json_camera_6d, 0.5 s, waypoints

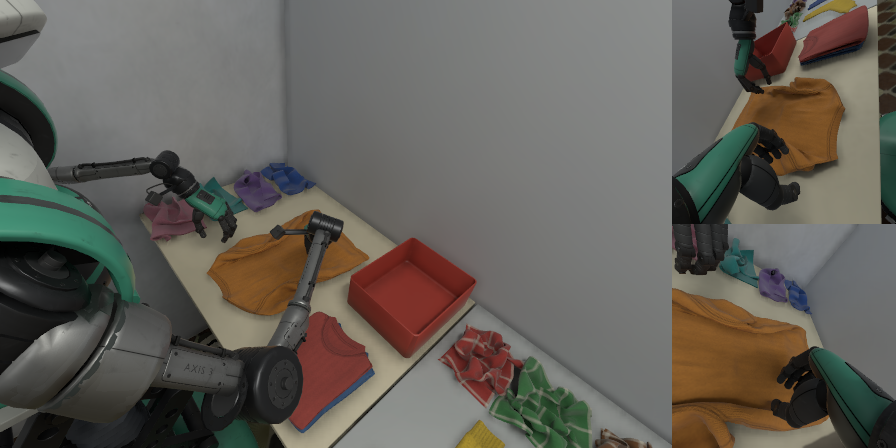R -67 87 884, -7 76 65, -15 -65 75, 23, tips 15 28 125, 21 66 125, 4 66 125, -12 66 122, -28 68 109. L -337 32 887, -15 76 63, -99 -16 -3, 43, tips 15 -18 124, 21 -76 125, 4 -77 125, -13 -76 122, -28 -78 109. Base. Camera 707, 8 -77 -63
{"right": {"position": [-0.067, 0.087, 0.884], "rotation": [-0.986, 0.048, -0.161, -0.154, -0.648, 0.746], "gripper": 0.023, "thumb": [0.015, 0.028, 0.125], "index": [0.021, 0.066, 0.125], "middle": [0.004, 0.066, 0.125], "ring": [-0.012, 0.066, 0.122], "little": [-0.028, 0.068, 0.109]}, "left": {"position": [-0.337, 0.032, 0.887], "rotation": [-0.078, 0.630, -0.773, -0.986, -0.163, -0.033], "gripper": 0.043, "thumb": [0.015, -0.018, 0.124], "index": [0.021, -0.076, 0.125], "middle": [0.004, -0.077, 0.125], "ring": [-0.013, -0.076, 0.122], "little": [-0.028, -0.078, 0.109]}, "base": [0.000, 0.000, 0.000]}

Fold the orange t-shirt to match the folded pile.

{"right": {"position": [-0.076, 0.116, 0.840], "rotation": [-0.938, 0.161, -0.305, -0.335, -0.642, 0.690], "gripper": 0.028, "thumb": [0.015, 0.025, 0.125], "index": [0.021, 0.068, 0.125], "middle": [0.004, 0.068, 0.125], "ring": [-0.012, 0.068, 0.122], "little": [-0.028, 0.070, 0.109]}, "left": {"position": [-0.319, 0.009, 0.924], "rotation": [-0.369, 0.568, -0.736, -0.927, -0.285, 0.245], "gripper": 0.033, "thumb": [0.015, -0.026, 0.124], "index": [0.021, -0.070, 0.125], "middle": [0.004, -0.073, 0.125], "ring": [-0.013, -0.074, 0.122], "little": [-0.028, -0.076, 0.109]}, "base": [0.000, 0.000, 0.000]}
